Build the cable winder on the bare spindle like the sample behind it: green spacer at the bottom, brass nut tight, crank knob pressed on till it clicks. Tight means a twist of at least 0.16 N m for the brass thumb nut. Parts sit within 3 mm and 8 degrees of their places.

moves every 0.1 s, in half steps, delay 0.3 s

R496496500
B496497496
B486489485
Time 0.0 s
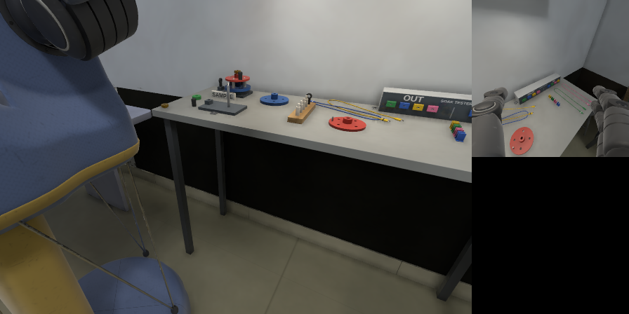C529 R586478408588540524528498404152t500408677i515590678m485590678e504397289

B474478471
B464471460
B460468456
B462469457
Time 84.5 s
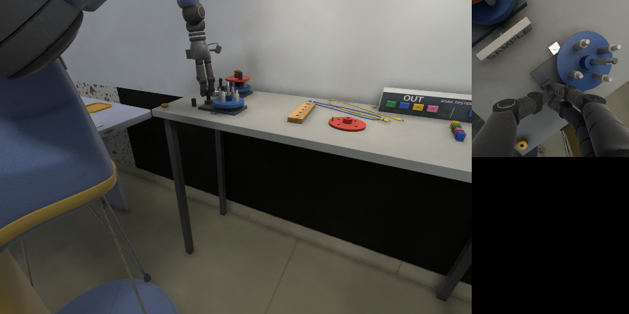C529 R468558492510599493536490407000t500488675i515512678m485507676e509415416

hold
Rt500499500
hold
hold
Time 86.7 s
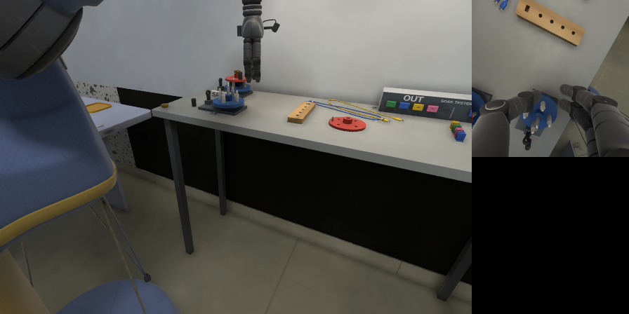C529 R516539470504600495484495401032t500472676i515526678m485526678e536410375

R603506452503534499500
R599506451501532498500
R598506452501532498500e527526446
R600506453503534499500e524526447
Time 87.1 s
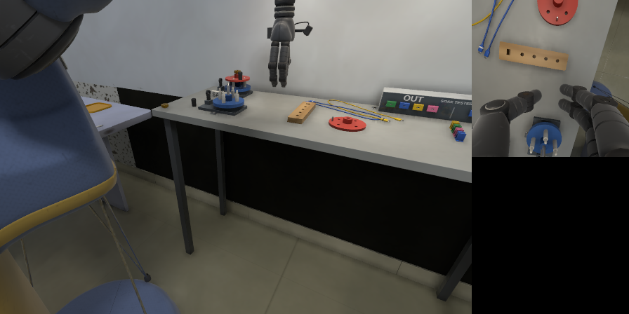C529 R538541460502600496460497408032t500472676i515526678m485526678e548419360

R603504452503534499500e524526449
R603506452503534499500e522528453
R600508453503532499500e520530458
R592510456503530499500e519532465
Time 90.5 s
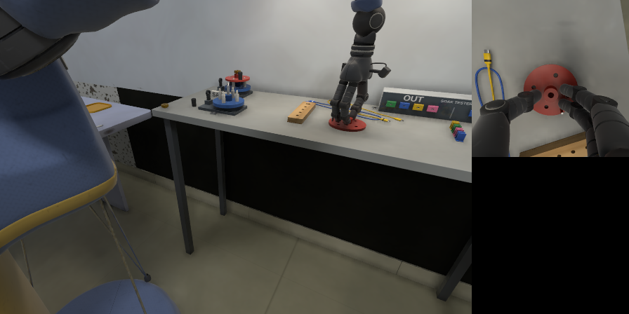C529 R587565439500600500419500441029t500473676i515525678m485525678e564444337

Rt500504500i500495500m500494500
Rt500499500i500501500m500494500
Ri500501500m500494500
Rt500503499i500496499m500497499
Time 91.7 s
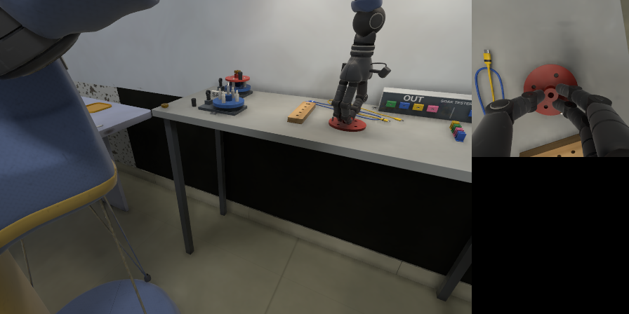C529 R587565439500600500419500441016t500479676i515519678m485515678e564444337

R497430501i500487496
R497408501t500516494i500486495m500489495e485462494
R495404502500498500500t500517493i500485495m500488495e481456499
R486410507500492500500t500518492i500484494m500486494e481456505
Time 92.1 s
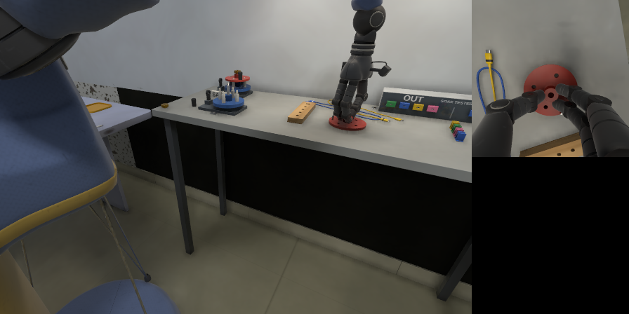C529 R587563439500600500419500441015t500479676i515519678m485514678e564443336

R473424513500484500500
R455442518498472499500
R440460525497462501500
R423476533499450502500
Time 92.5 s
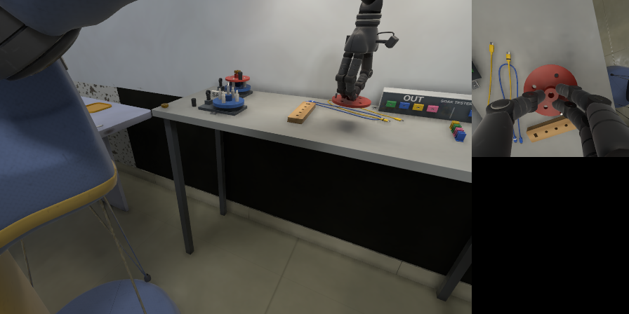C529 R586544439500600501420500439015t500480676i515519678m485514678e560434335

R412488539500444500500e485478535
R405496540500440500500e483478541
R405496540500438500500e482480542
R405496540499438502500e484482543
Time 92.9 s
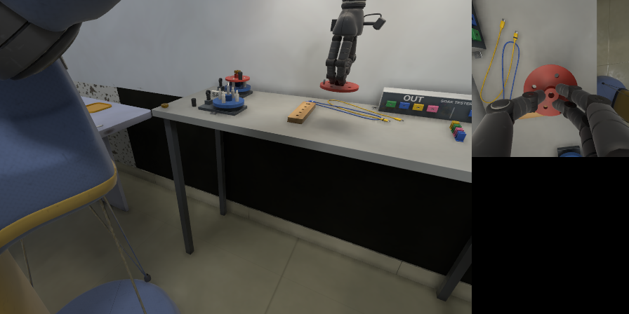C529 R572536445500600500443500418014t500480676i515519678m485514678e555426340

R405496540499438502500e482482547
R404496542500438500500e482482549
R405496540500440500500e480484548
R405496540501440503500e477482549
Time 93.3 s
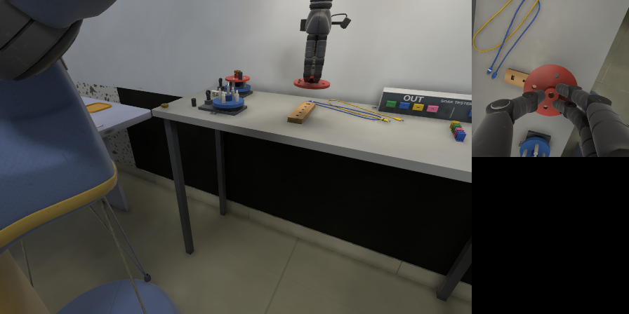C529 R555536453501600499479499402014t500480676i515519678m485514678e552421346

R405498540501438503500
R407496541500438500500
R405496540500438500500
R405496540499438502500
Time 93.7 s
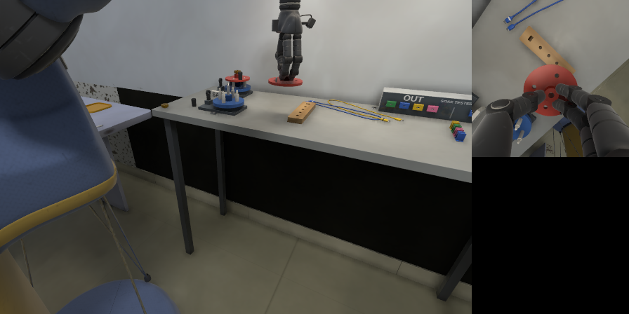C529 R533536462501600499529499404014t500480676i515519678m485514678e545415360

R405496540501440503500e463484556
R405498540501440503500e461482557
R405498540500438500500
R407496541500438500500
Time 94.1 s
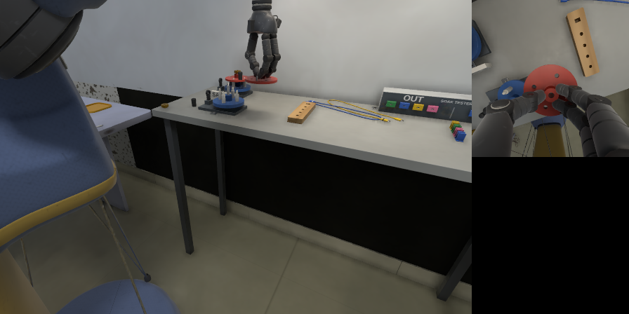C529 R514536471502600499568498427014t500480676i515519678m485514678e538411372

R412496539502444501500
R444496524502464501500
hold
hold
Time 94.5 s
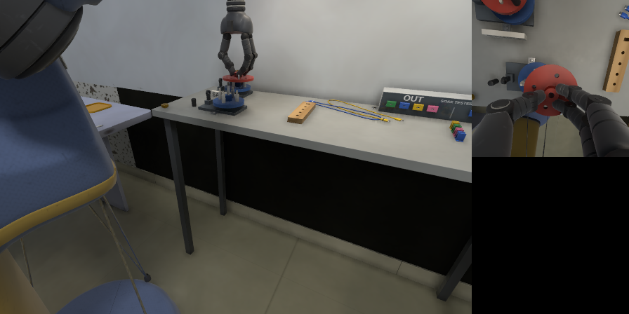C529 R494536479502600499593498463014t500480676i515519678m485514678e528407385

hold
hold
hold
R494498500
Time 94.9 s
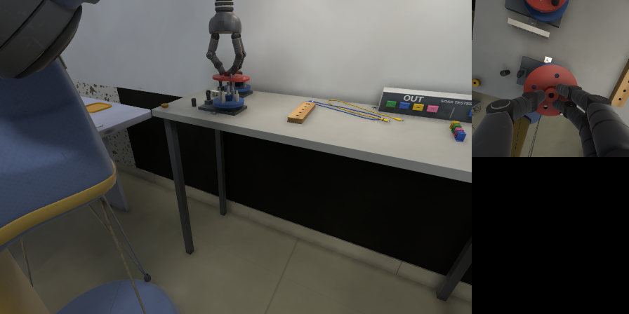C529 R490536481502600500596498474014t500480676i515519678m485514678e527407386

R496498500
hold
hold
Ri500483493m500487495
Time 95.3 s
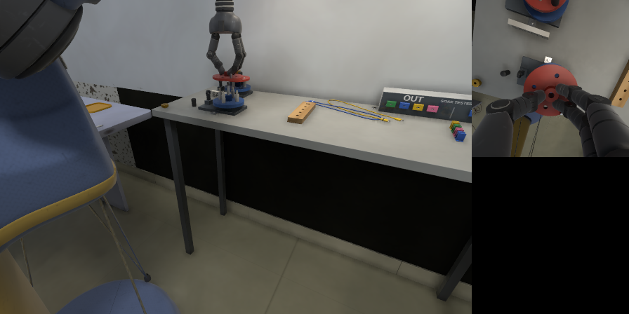C529 R490536481502600500596498474014t500480676i515519678m485514678e527407386

hold
R496500498500498500500
R495506496504492500500
R495514496505490498500
R496520494505494498500
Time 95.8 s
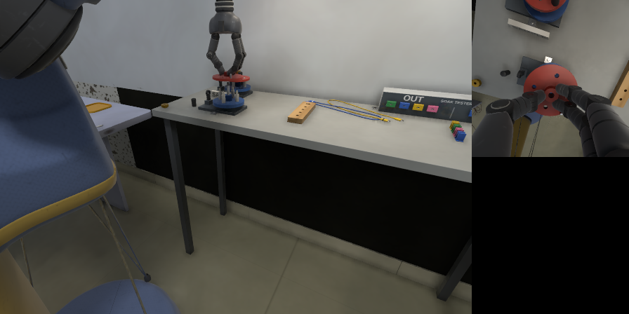C529 R490536481502600500596498473014t500480676i515519678m485514678e527407386

R496524498e506512507
R496526498
R496524500500498500500
R498522499
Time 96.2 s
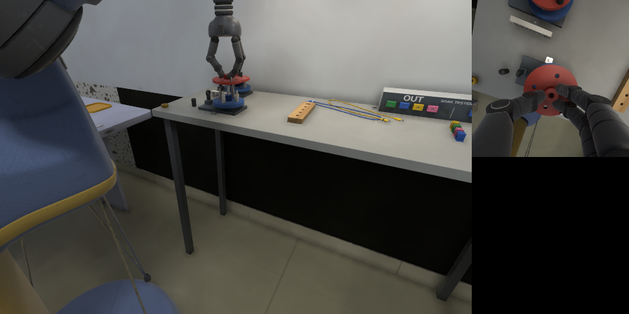C529 R490540481502600503598498478014t500480676i515518678m485514678e529408386

R498518499
R496514498
R496512500
R496512500
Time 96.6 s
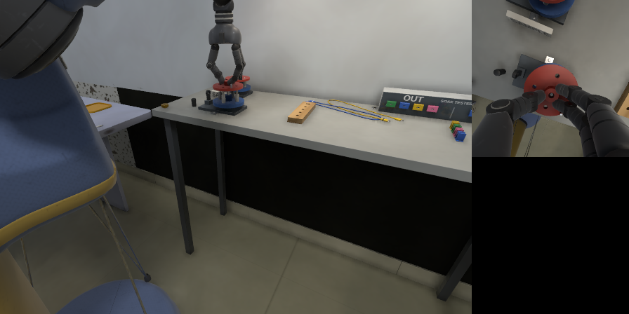C529 R490545481502600503598498479014t500480676i515518678m485514678e529410387

R497508501
hold
R496498498
R496498498
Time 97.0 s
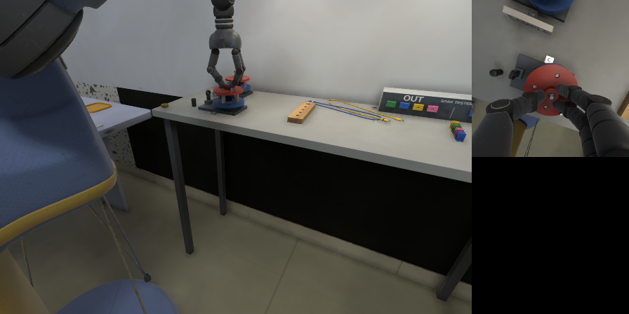C529 R490548481502600503598498479014t500480676i515518678m485514678e530412389

hold
hold
hold
R498500499
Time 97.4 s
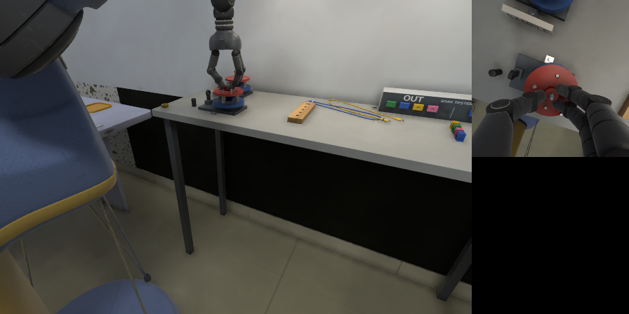C529 R490549481502600503598498479014t500480676i515518678m485514678e531413389

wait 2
Rt500513495i500488495m500490496
Rt500505499i500496499m500497499
Rt500499500i500501500m500501500
R498496499500502500500t500498500i500502500m500502500
R498476499t500497500i500503500m500503500
R496450500501500498500t500496500i500504500m500504500
R480436502501496498500t500494500i500506500m500510500
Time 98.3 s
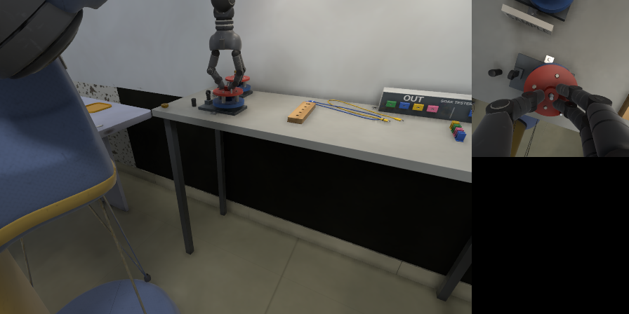C529 R490549481502600503598498479018t500478676i515520678m485516678e531413389

R460442507498494499500t500496500e471468501
R429468514497490501500t500498500i500503500e465480526
R401496519497486501500e461494551
R388514518497486501500e458504563
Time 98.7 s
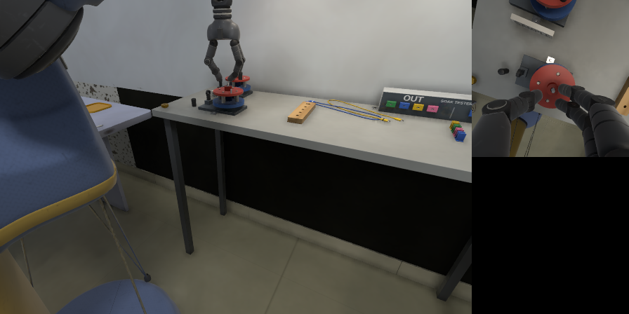C529 R486538481503600504598498481030t500472677i515526678m485524678e527407386

R386514519497486501500
R386514517499484502500
R388512518499484502500
R388514518499484502500
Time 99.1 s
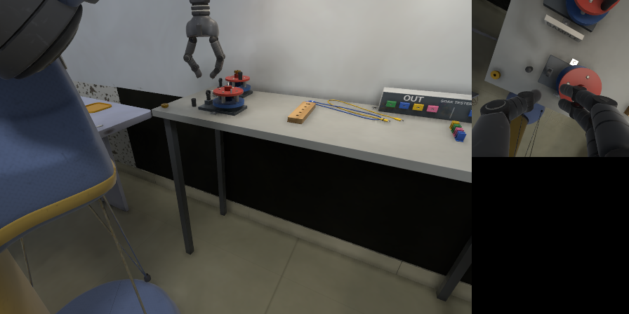C529 R465540485502600502600498490032t500472677i515526678m485526678e517406398

R386514519498486504500e442510565
R388516518498486504500
R397518517499486502500
R425532512499490502500
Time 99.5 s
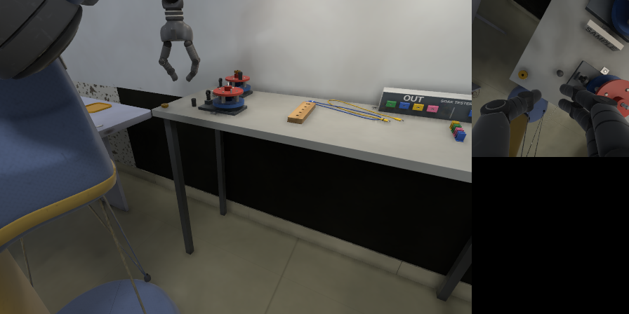C529 R445542488501600501600499501032t500472677i515526678m485526678e509407409

R458544506499494502500
R485534500
hold
hold
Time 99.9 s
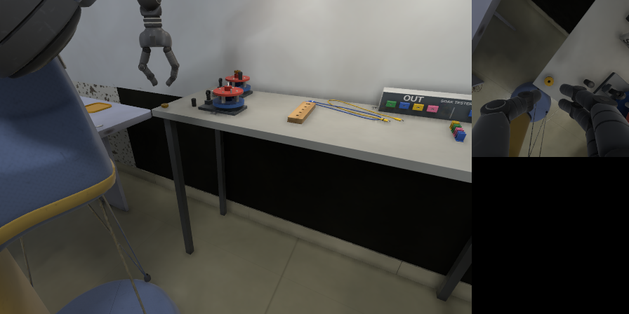C529 R426550491500600499600500509032t500472677i515526678m485526678e496411423

hold
hold
hold
R499518502
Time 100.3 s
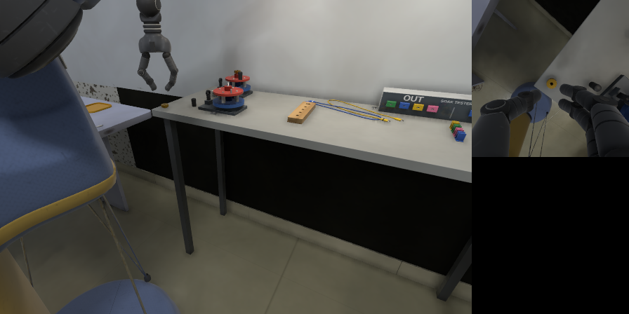C529 R425551491500600500600501510032t500472677i515526678m485526678e496412424

R499536502
R499546502
R499544502
R500544500
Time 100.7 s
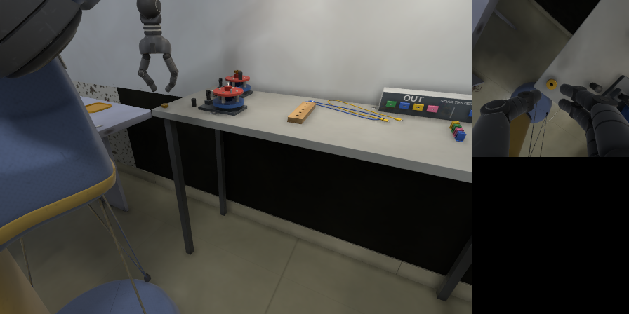C529 R426555491499600500600501510032t500472677i515526678m485526678e497415425

R498542499
R498532499
R498522499
R498512499e496504505
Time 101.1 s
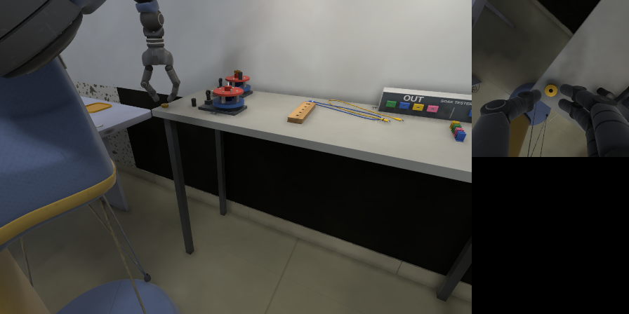C529 R426564492499600499600501510032t500472677i515526678m485526678e497419429

Re495500502
hold
hold
R498498499
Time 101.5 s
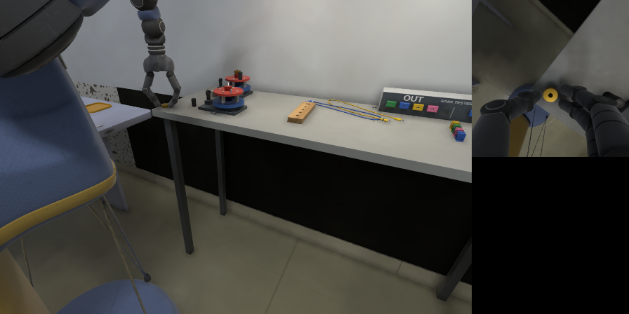C529 R426568492500600500600500510032t500472677i515526678m485526678e497422431

hold
Rt500505500i500495500m500495500
hold
Rt500505500i500495500
Rt500505500i500495500m500495500
Rt500505500i500495500m500495500
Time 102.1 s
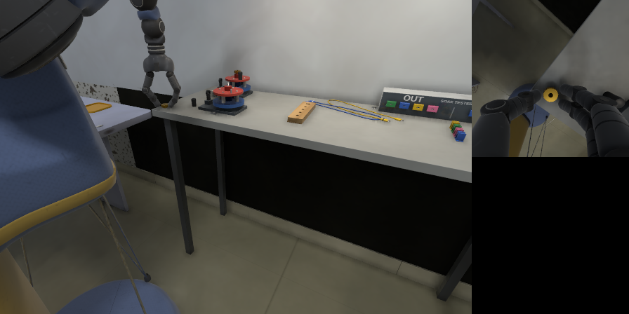C529 R426568492499600500600501510031t500473677i515526678m485526678e497422431

Rt500505500i500495500m500495500
Rt500499500i500499500m500495500
Rt500503498i500497498m500498499
Rt500509496i500492497m500495498
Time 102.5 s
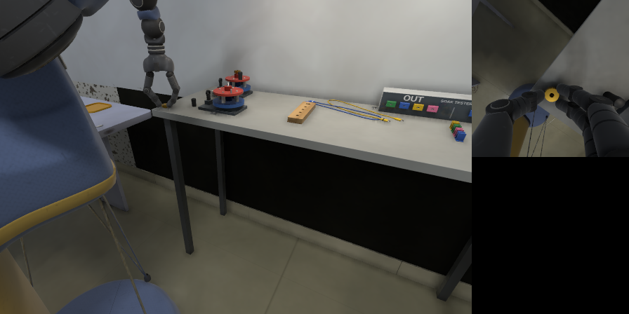C529 R426568492499600500600501510018t500479677i515520679m485519678e497422431

Rt500515494i500489496m500493496
Rt500511496i500492497m500494497
hold
hold
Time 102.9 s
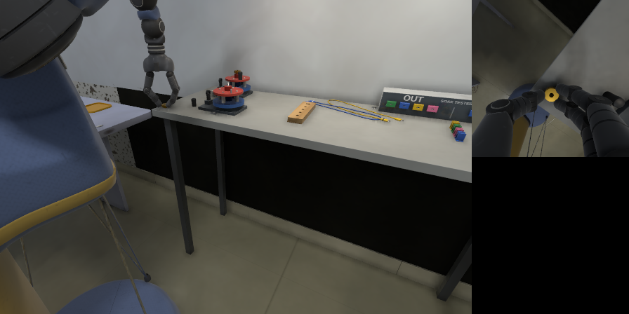C529 R426568492499600500600501510016t500479676i515519678m485517678e497422431

R498466499m500495499
R498434499
R498410499t500510496i500491497m500494498
R500406500
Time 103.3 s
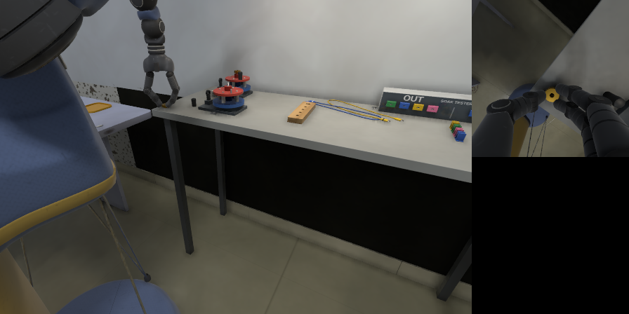C529 R426568492499600500600501510015t500481676i515519678m485517677e497422431

R512414498t500512496i500490497m500492497
R521426496500498500500t500513495i500489496
R540444493500496500500t500514495i500488496m500491497
R557458489498496499500
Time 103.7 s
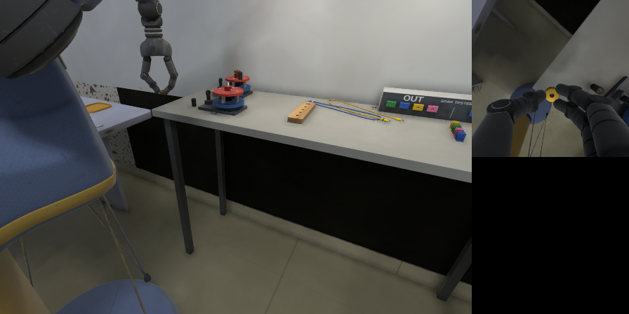C529 R426552492500600500600500510015t500481676i515519678m485517677e497413424

R577476487498494499500e535480452
R591490484501492498500
R598498483501492498500t500505499i500495499m500495499
R601500482500492500500t500493505i500504503m500504503
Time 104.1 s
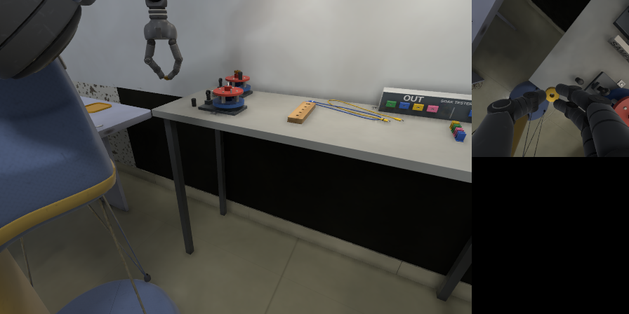C529 R434540490499600500599501512014t500481676i515519678m485517677e501406414

R578500485t500495505i500502504m500502504
R535498493t500497504i500501503m500501503
R503498499499498497500t500502501i500498501m500497501
Rt500502499i500498499m500498499
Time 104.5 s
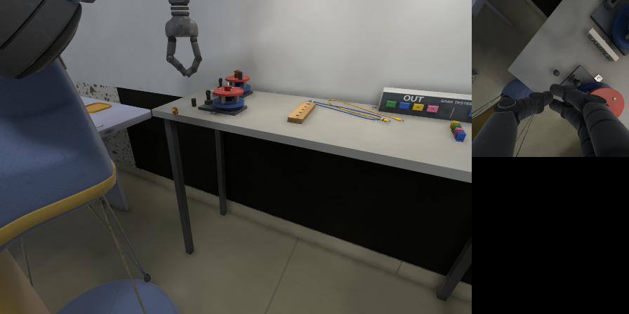C529 R455539487499600500598500517000t500493673i515508675m485509675e511404403

Rt500507497i500494498m500494498
Rt500512495i500490496m500490496
Rt500512495i500490496m500490496
Rt500509496i500493497m500493497
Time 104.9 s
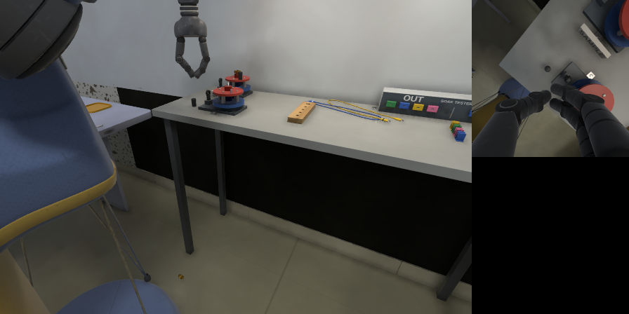C529 R459539486500600500598500519000t500491676i515509678m485509678e513404401

Rt500503499i500497499m500497499
Rt500499501i500500501m500500501
hold
Ri500499500m500499500
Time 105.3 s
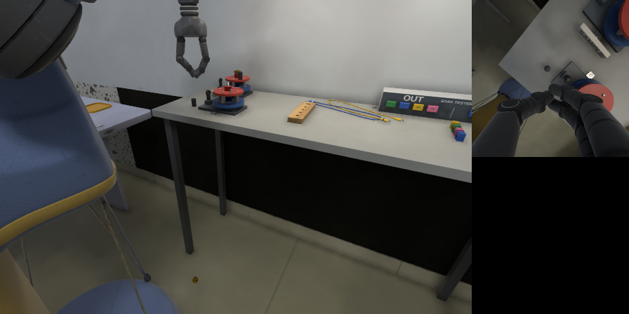C529 R460539486500600500598500519000t500495675i515506677m485506677e513404401

hold
hold
hold
hold
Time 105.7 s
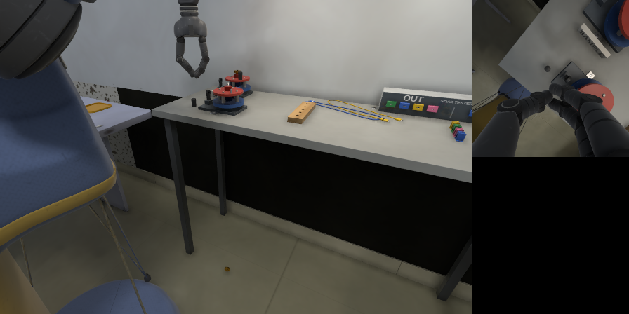C529 R460539486500600500598500519000t500493676i515507678m485507678e513404401

hold
hold
hold
hold
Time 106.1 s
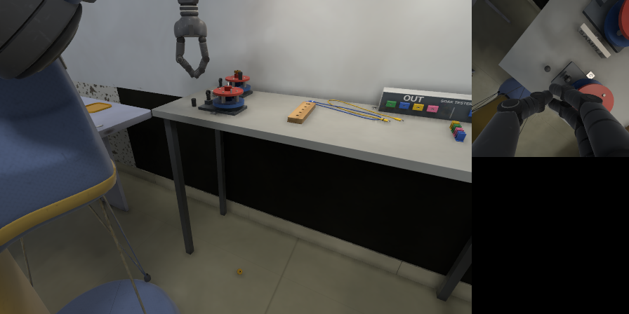C529 R460539486500600500598500519000t500493676i515507678m485507678e513404401

hold
hold
hold
hold
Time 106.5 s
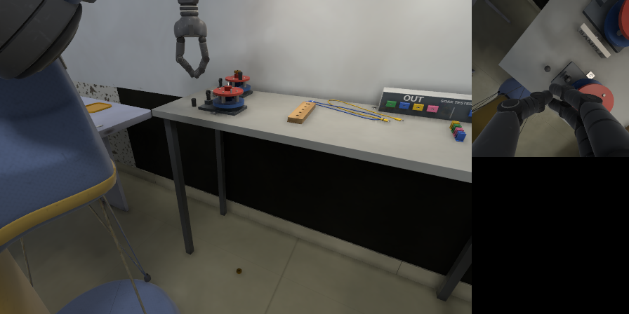C529 R460539486500600500598500519000t500493676i515507678m485507678e513404401

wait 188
B494500500
B483500500
B469500500
B457500500
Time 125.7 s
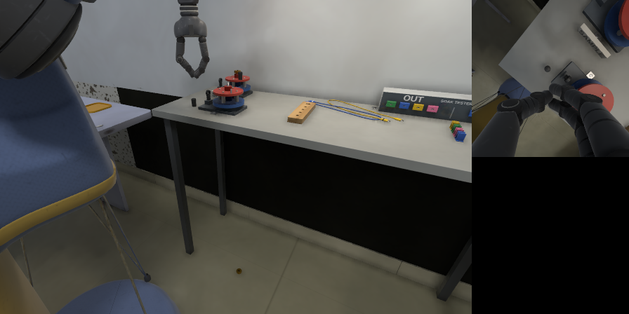C529 R460539486500600500598500519000t500493676i515507678m485507678e513404400

B447500500
B440500499
B435500499
B434500500
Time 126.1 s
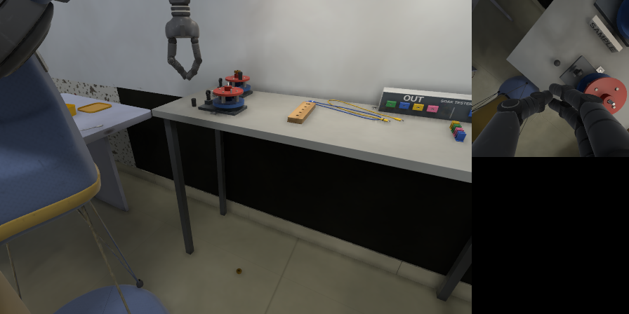C529 R450539476500600500598500519000t500493676i515507678m485507678e501403388

B436500500
B441500499
B449500499
B460500500
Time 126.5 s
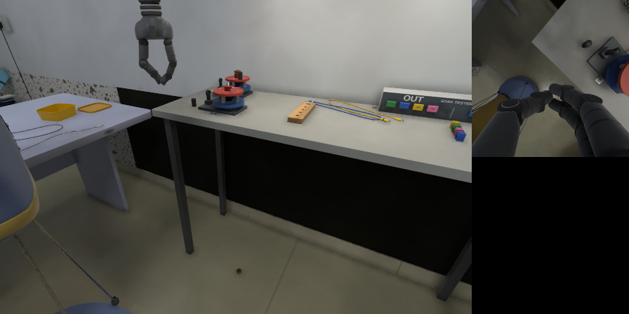C529 R433539459500600500598500519000t500493676i515507678m485507678e487404374

B472500500
B486500500
hold
hold
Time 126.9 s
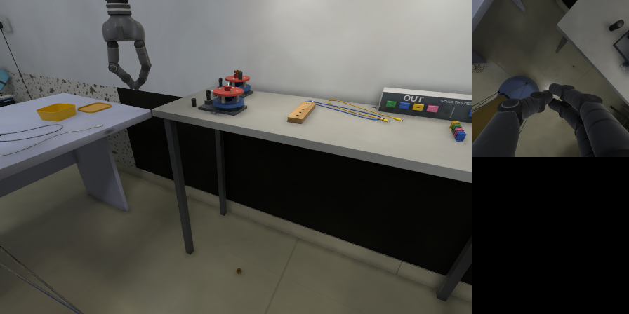C529 R417539442500600500598500519000t500493676i515507678m485507678e470404357

hold
hold
hold
hold
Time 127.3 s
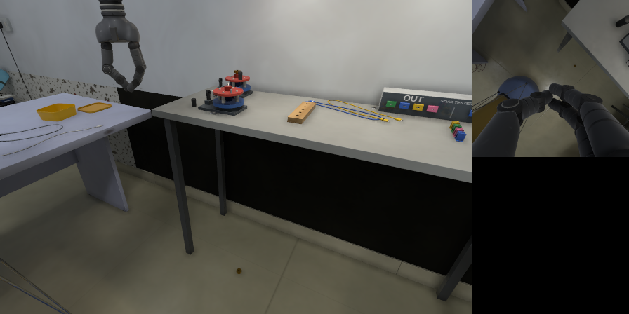C529 R416539442500600500598500519000t500493676i515507678m485507678e469404356

hold
hold
hold
hold
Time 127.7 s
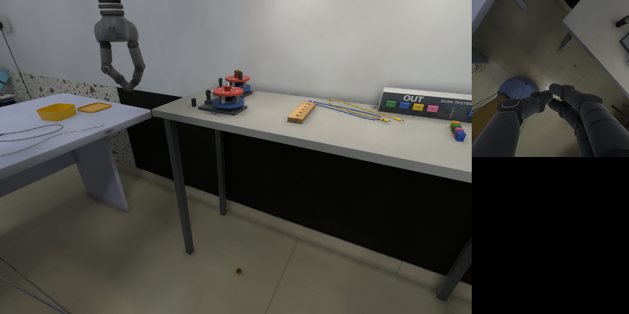C529 R416539441500600500598500519000t500493676i515507678m485507678e469404356

hold
R496502498
R497508501e502514501
R497516501e502524501
R498524499e502530501
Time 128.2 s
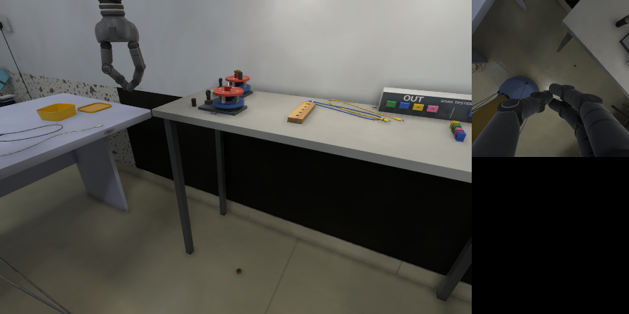C529 R416539441500600500598500519000t500493676i515507678m485507678e469404356

R496528498e502534501
R496536498e502542501
R497542501e501548503
R497548501e503550503
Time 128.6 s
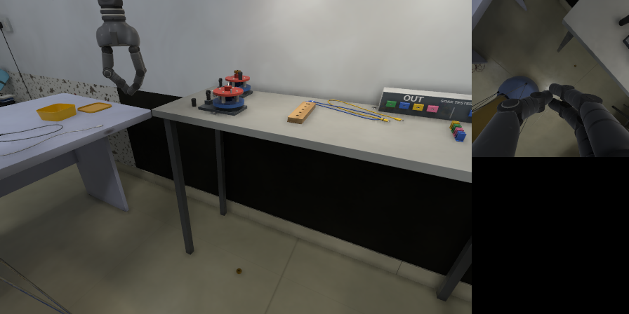C529 R416542441500600500598500519000t500493676i515507678m485507678e469407356

R497552501e504554506
R496552498e504554506
R498544499e503548503
R498540499e502544501
